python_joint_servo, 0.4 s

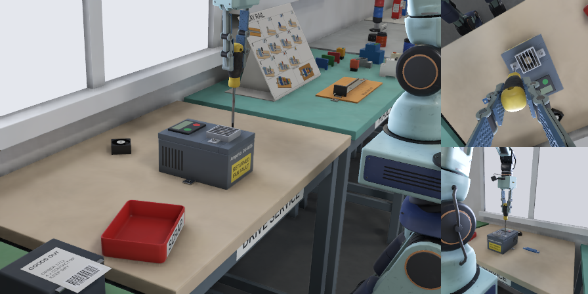R joints 3 8 21 103 -3 69 -152, 435 114 274, 0 0 -100, 17 99 0, 31. Torso joints 380. Base. Camera -253 1296 593, 48 -80 -36, -85 -53 3
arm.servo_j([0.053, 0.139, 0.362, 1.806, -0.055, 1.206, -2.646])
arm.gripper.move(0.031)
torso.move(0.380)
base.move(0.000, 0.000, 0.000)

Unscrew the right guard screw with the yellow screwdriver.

arm.servo_j([0.001, 0.123, 0.299, 1.803, -0.040, 1.221, -1.861])
arm.gripper.move(0.022)
